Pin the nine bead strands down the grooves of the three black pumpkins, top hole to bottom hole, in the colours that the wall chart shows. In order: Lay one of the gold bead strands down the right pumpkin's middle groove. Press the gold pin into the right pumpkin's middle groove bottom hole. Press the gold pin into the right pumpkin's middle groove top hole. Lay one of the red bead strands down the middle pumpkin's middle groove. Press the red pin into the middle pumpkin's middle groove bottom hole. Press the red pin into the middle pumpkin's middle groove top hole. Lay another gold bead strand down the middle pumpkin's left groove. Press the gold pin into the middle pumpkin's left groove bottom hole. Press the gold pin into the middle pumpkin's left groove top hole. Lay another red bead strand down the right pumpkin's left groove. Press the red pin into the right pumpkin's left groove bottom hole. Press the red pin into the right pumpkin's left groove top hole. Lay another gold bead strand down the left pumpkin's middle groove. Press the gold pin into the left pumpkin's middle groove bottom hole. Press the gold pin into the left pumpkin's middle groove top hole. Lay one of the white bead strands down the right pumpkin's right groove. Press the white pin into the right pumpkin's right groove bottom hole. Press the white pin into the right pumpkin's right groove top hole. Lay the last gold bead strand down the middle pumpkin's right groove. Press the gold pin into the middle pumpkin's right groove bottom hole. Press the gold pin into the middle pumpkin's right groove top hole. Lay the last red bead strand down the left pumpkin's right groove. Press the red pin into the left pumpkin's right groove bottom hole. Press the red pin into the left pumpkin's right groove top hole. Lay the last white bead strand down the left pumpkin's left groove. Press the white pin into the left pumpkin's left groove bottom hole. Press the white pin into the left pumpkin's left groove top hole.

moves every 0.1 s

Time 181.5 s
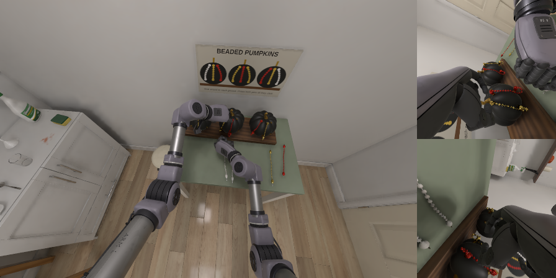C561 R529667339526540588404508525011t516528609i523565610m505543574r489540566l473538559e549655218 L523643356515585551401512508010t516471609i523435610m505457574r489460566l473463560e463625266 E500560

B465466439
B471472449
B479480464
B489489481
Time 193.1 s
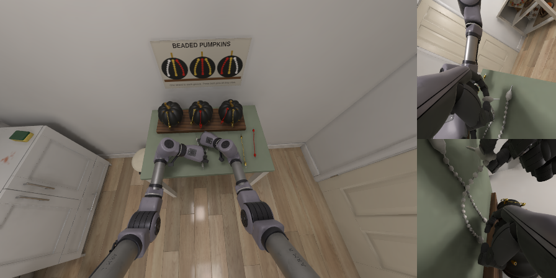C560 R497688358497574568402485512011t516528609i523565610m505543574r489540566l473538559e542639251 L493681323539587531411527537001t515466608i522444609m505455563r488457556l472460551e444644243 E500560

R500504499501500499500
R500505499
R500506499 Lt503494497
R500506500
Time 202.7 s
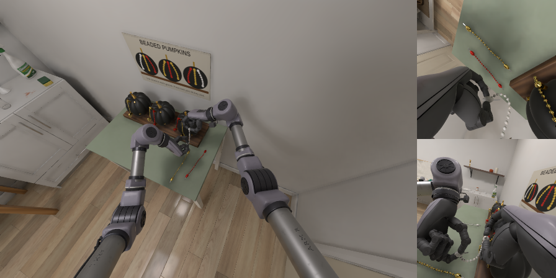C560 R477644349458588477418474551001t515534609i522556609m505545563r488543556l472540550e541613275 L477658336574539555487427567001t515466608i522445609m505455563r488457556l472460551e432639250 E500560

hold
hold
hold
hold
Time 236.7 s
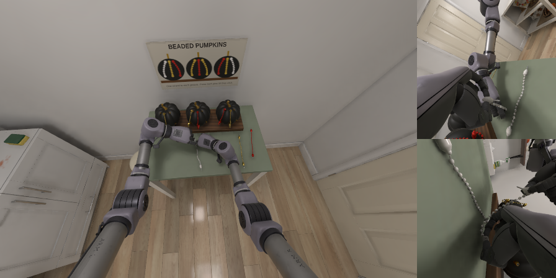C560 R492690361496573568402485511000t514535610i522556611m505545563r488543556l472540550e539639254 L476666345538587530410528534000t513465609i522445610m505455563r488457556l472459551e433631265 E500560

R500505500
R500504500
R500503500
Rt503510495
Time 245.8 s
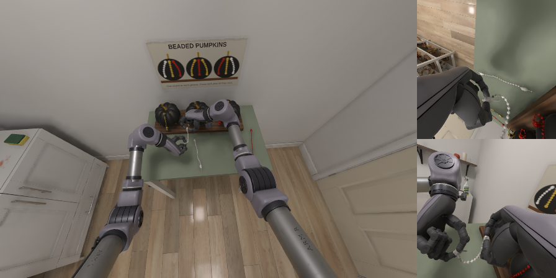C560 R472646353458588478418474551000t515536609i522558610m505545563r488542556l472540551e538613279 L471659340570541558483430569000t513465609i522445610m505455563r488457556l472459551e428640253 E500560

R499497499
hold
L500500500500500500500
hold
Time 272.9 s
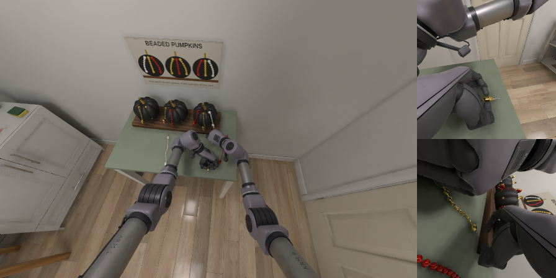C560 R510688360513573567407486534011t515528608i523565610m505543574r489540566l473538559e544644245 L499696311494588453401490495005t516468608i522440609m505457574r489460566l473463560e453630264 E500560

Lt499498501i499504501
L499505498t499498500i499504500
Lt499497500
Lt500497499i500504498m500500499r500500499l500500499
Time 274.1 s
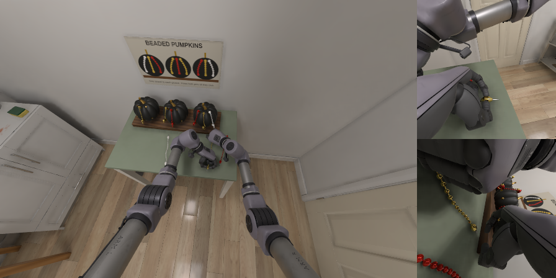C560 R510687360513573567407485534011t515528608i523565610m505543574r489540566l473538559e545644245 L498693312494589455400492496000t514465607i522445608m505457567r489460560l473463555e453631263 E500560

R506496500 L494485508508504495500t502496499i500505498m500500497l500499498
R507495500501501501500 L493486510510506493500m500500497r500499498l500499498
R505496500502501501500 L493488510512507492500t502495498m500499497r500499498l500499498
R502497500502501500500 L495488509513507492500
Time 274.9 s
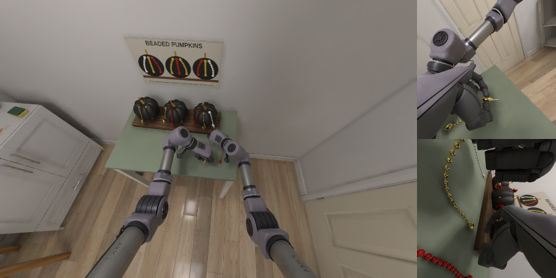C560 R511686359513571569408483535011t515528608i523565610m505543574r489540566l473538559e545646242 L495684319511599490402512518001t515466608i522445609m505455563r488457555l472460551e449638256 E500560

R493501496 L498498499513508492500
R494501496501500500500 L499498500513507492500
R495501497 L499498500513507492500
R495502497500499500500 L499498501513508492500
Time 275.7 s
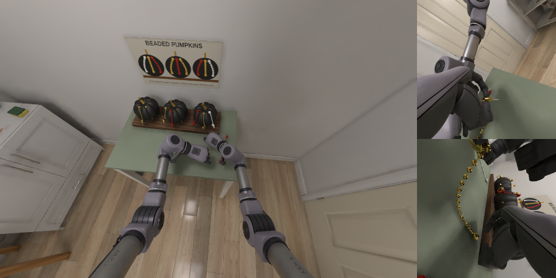C560 R506689356513572568407484534011t515528608i523565610m505543574r489540566l473538559e542647240 L495683320536590523414523546001t515466608i522445609m505455563r488457555l472460551e445644248 E500560

R495507496 L499501501510506494500
R497505497499499500500 L500501501507504496500
L500501500503502498500
R500501500499500500500
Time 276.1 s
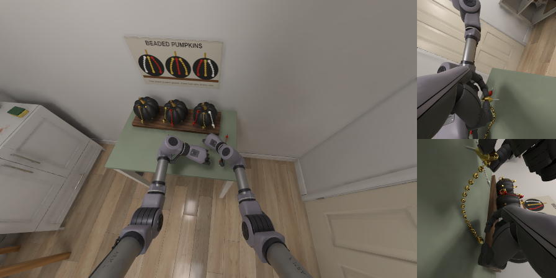C560 R505690355512573567407484534011t515528608i523565610m505543574r489540566l473538559e541647240 L495683321542586528418523552001t515466608i522445609m505455563r488457555l472460551e444645247 E500560

hold
hold
hold
R501502500
R501504500
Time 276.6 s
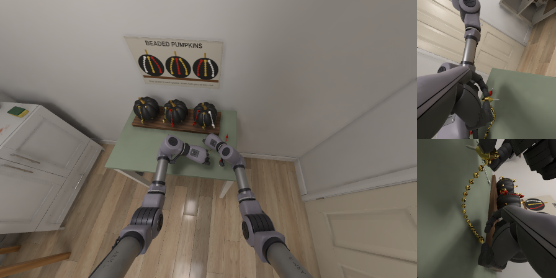C560 R505691355512573567407485534011t515528608i523565610m505543574r489540566l473538559e541647240 L495683321542586528418523552001t515466608i522445609m505455563r488457555l472460551e444645247 E500560

R500505500500501499500
R500505500
R500506500500500500500
R500506500
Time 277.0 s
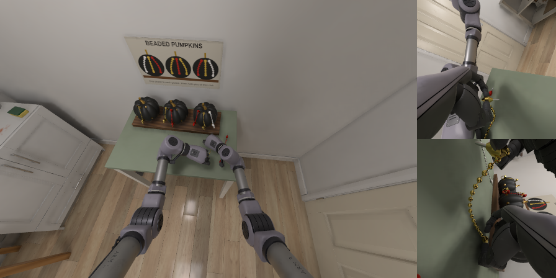C560 R505694355513573567407485534011t515528608i523565610m505543574r489540566l473538559e541646241 L495683321542586528418523552001t515466608i522445609m505455563r488457555l472460551e444645247 E500560

R500505500
R500505500t500498500
R500505499t501501499i500496499m500500499r500500499
Rt502506498i500492497m500500497r500500497l500500498
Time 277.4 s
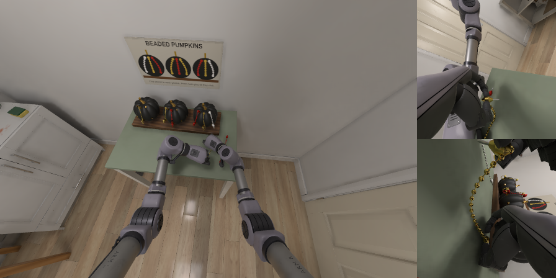C560 R505694355513573567407485534011t515527608i522564609m505543574r489540566l473538559e541646241 L495683321542586528418523552001t515466608i522445609m505455563r488457555l472460551e444645247 E500560

Rt502510497i499490496
Rt502508498i500494498m500500497r500500497l500500497
Rt501503500i500499501m500500497r500500497
Rt500496502i500503503m500500497l500500498
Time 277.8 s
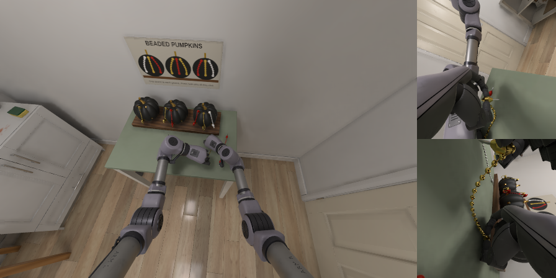C560 R505694355513573567407485534001t515534606i522557606m505543570r489540562l473538556e541646241 L495683321542586528418523552001t515466608i522445609m505455563r488457555l472460551e444645247 E500560

Rt500497502i500501503m500500497r500500497l500500498
Rt501503499i500497500m500501498r500501498l500501498
Rt502509497i499493498m500501498
Rt502511495i499492496m500500497r500501498l500501498
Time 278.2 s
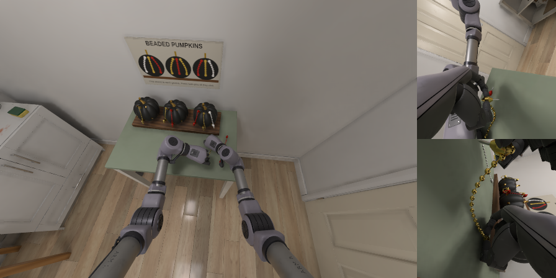C560 R505694355513573567407485534002t515533606i522556607m505544567r488541559l473539554e541646241 L495683321542586528418523552001t515466608i522445609m505455563r488457555l472460551e444645247 E500560

R501504499t502513496i499490496m500500497r500501498
Rm500500497r500501498l500501498
R501503499m500501498r500501498
R501499500i499489495l500501499
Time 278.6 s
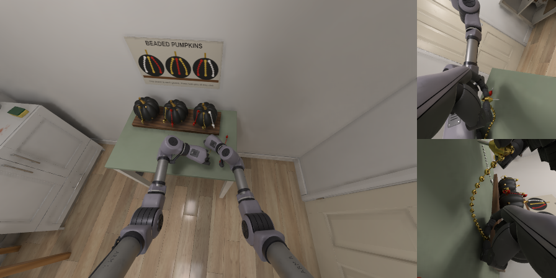C560 R505694355513573567407485534001t515534607i522556607m505544563r488543557l472540552e541646241 L495683321542586528418523552001t515466608i522445609m505455563r488457555l472460551e444645247 E500560

R500495500499500500500t503512494m500501499 L499500500502501500500
R498489500498500502500 L498498501504503500500
R495485501495499504500t502508496i499492495l500500499 L496496502507505501500
R492485502492498505500t502504498i500495498 L494494503511508501500
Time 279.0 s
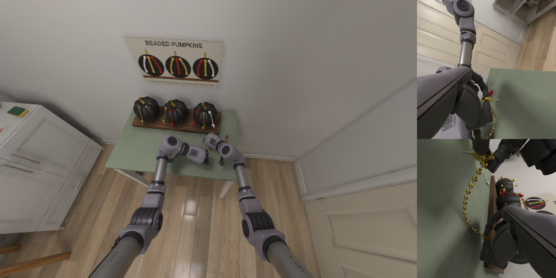C560 R503689355509577563408483534001t515534608i522556608m505545563r488543556l472540551e541646242 L494682322543584533421518559001t515466608i522445609m505455563r488457555l472460551e444645247 E500560

R490485502490498507500t502505498i500495497 L492493504513510501500
R490484501488498507500t502504498 L491492504514511502500
R490484500488498507500t501504498 L491491504514511502500
R490483500488499507500t501505498 L492491504514511502500
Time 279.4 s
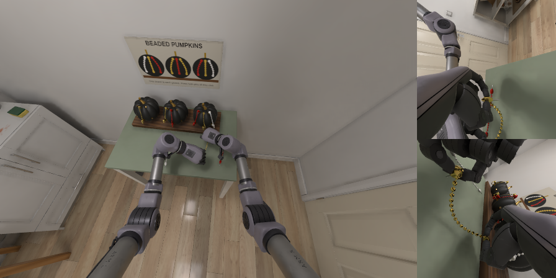C560 R498683355499587549409479535002t515534608i522556608m505545563r488543556l472540551e542642248 L490678324548577543432502573001t515466608i522445609m505455563r488457555l472460551e442645247 E500560

R489483499488499507500t501505498i500496498 L491492504514511502500
R488481499488499507500t501506498i500494498 L491492504514511502500
R489481498488499507500 L491492504514511502500
R489481497488499506500 L492492504514511501500
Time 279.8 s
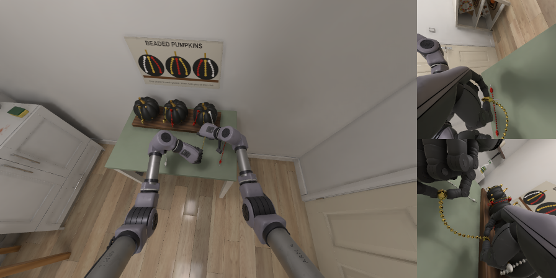C560 R493675354489594533410477538002t515534608i522555609m505545563r488543556l472540550e541638254 L487674326554568550445483582001t515466608i522445609m505455563r488457555l472460551e439644247 E500560

R489481496487499506500 L492492503514511501500t500495498
R489480496487499506500 L491491504514512502500
R489480496488499506500 L491492504514512502500
R489481495488499506500 L491492504514511502500t502494498i499506497
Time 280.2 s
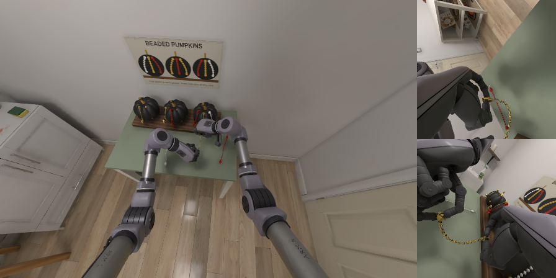C560 R488667351480597515412476541002t515534608i522555609m505545563r488543556l472540550e541632260 L483670327562558553460464584001t514466608i522445609m505455563r488457555l472460551e437644247 E500560

R489480494487499506500 L491492503514510502500
R489480495487499506500 L491492504514510502500
R489479495488499506500 L491492504514511502500
R489479494488499506500 L491491504514512502500
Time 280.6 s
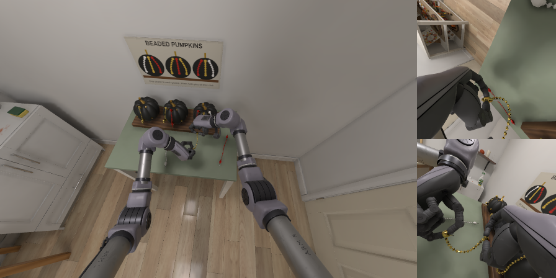C560 R483658348471596496414476544002t515534608i522555609m505545563r488543556l472540550e540627265 L479666329569548554475445580001t514466608i522445609m505455563r488457555l472460551e434644247 E500560

R489479493488500506500 L492491503514511502500
R490479494488500505500 L492491503514510502500
R491482494489499505500 L493493503512509502500
R493486496492499504500i499494496 L495494503509507501500
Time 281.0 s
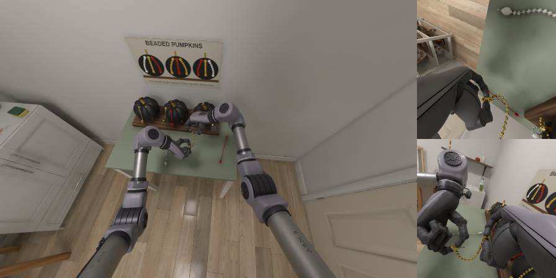C560 R478649345464591480415477548002t515534608i522555609m505545563r488543556l472540550e539621269 L476662330576539552488430570001t514466608i522445609m505455563r488457555l472460551e431644247 E500560

R496492497495500502500 L497496502506505501500
R498497498 L498499500
hold
hold
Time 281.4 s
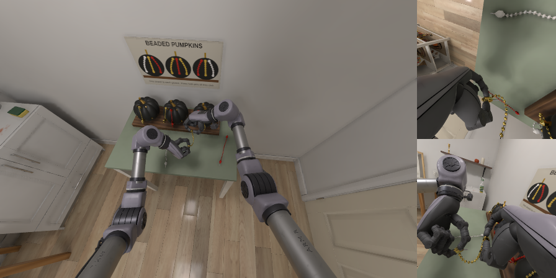C560 R477648344463590477415478549002t515533608i522555609m505545563r488543556l472540550e538620270 L476661331577538551491427568001t514466608i522445609m505455563r488457555l472460551e430643247 E500560

hold
hold
hold
hold
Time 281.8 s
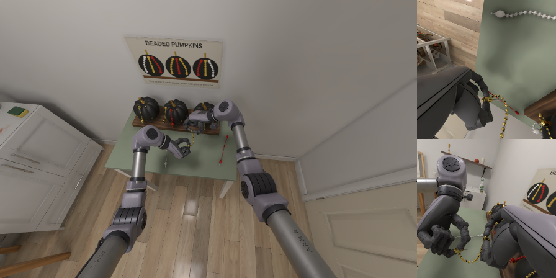C560 R477648344463590478415478549002t515533608i522555609m505545563r488543556l472540550e538620270 L476661331577538551491427568001t514466608i522445609m505455563r488457555l472460551e430643247 E500560

B503497504
B510490513
B519481525
B529472537
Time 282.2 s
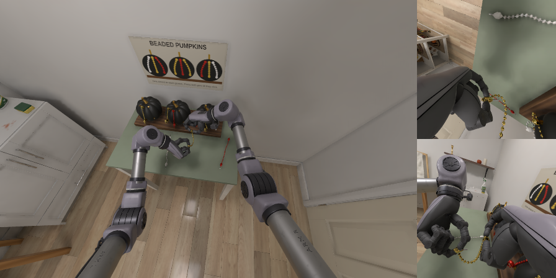C560 R479649349464590477414478546002t515533608i522555609m505545563r488543556l472540550e542621275 L478662336576538553489427568001t514466608i522445609m505455563r488457555l472460551e433644251 E500560

B537465547
B542462552
B544460555
B544459557
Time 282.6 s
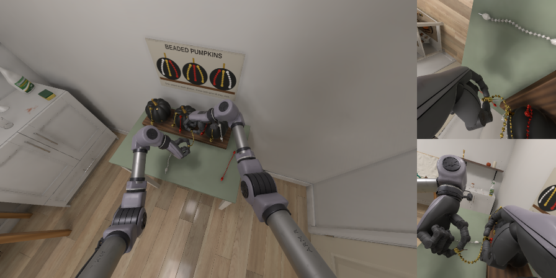C560 R478646347464590476414478546002t515533608i522555609m505545563r488543556l472540550e541618272 L477659334576538553489427568001t514466608i522445609m505455563r488457555l472460551e432641248 E500560

B542461554
B537465547
B530472538
B521480528
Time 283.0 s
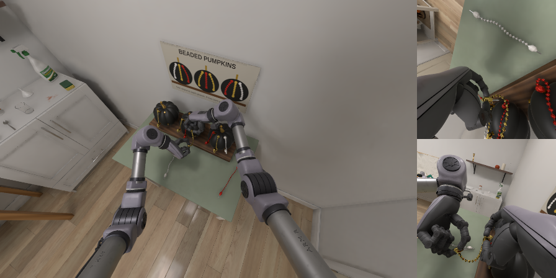C560 R476645346464590477414478547002t515533608i522555609m505545563r488543556l472540550e538618272 L475659333576538553489427568001t514466608i522445609m505455563r488457555l472460551e430641248 E500560

B512488516
hold
hold
hold
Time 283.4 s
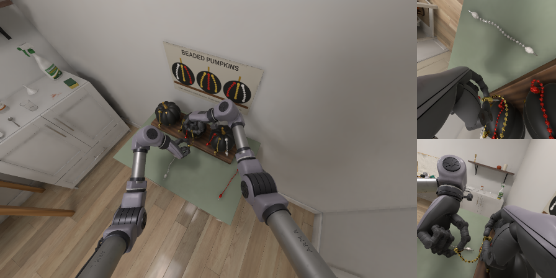C561 R479646344463590478416478549002t515533608i522555609m505545563r488543556l472540550e540619271 L477660331577538550491427568001t514466608i522445609m505455563r488457555l472460551e431642248 E500560

hold
hold
hold
hold
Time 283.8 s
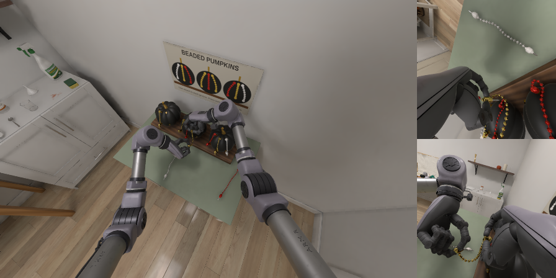C560 R478646345463590477415478548002t515533608i522555609m505545563r488543556l472540550e540619272 L477660332577538552490427568001t514466608i522445609m505455563r488457555l472460551e431642248 E500560

hold
hold
hold
hold
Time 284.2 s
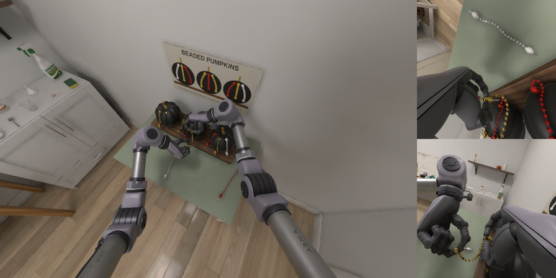C561 R479646344463590478416478549002t515533608i522555609m505545563r488543556l472540550e540619270 L478660331577538551491427568001t514466608i522445609m505455563r488457555l472460551e431642248 E500560

hold
hold
Rt501506498i500493495
hold
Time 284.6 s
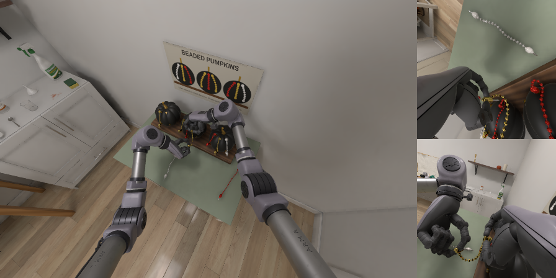C561 R479646344463590478416478549002t515533608i522555609m505545563r488543556l472540550e540619271 L478660331577538551491427568001t514466608i522445609m505455563r488457555l472460551e431642248 E500560

hold
R500500501500501501500 L501501501500499498500
R501500502500503502500 L501503503501498496500
R502501504499506503500 L503506505502497493500
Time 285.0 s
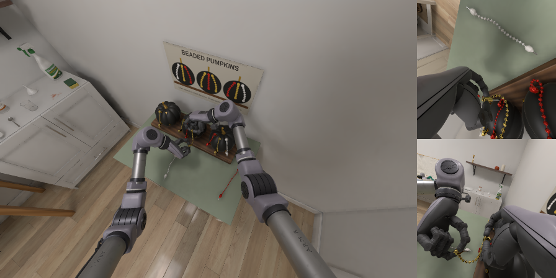C561 R479646345460589479418476552002t515533608i522555609m505545563r488543556l472540550e540619270 L478661332578534552487427567001t514466608i522445609m505455563r488457555l472460551e431642248 E500560

R502502507499508505500 L505509508503496488500
R503503509499510506500 L507511509504495486500t502493498i499507497
R503503509499511507500t502507498i500495498 L507511510504493485500t502491497i499508496
R503503508499511507500 L507511509504493484500t502490496i499510495
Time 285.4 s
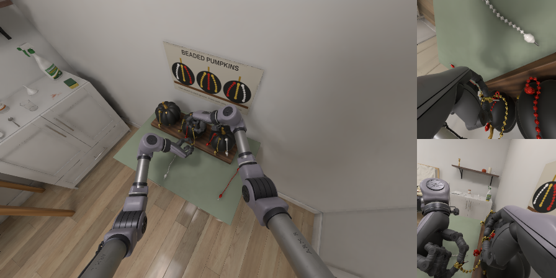C561 R480647349449585484429470564002t515534608i522555609m505545563r488543556l472540550e541623268 L481664337579515560466429562000t514466608i522445609m505455563r488457555l472460551e431644245 E500560

R503502509499511507500t502508497i500494497 L506511509504493485500t503488495i499511494
R502502509499511507500 L507510509504492485500t503487494i499512493
R502502509498511507500 L508510509504492485500t504485493i499513492
R503503508498511507500 L508509508504492485500
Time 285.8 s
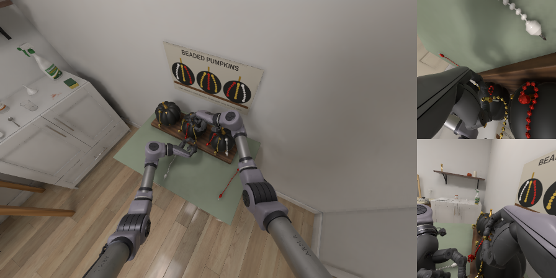C561 R481648353439579491444465575001t515534608i522556609m505545563r488543556l472540550e542627265 L484668341573494569444436553000t514465608i522445609m505455563r488457555l472460551e434646243 E500560

R503504509499511506500 L507508509504492486500
R502505508500509505500 L506507507503493489500
R501504506500507504500 L504505506502495492500
R501502503 L502503504501497495500
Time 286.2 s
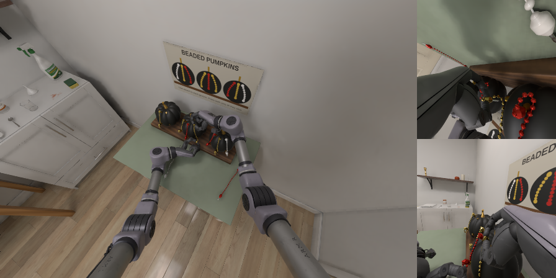C561 R482649357433574499456462582001t515534608i522556609m505545563r488543556l472540550e542630262 L486670344564481574430445546000t514465608i522445609m505455563r488457555l472460551e438646242 E500560

Lt503490496i499510495
R500500500500501500500 Lt503491496i499509495
Lt503493497i500507496m500499499
hold
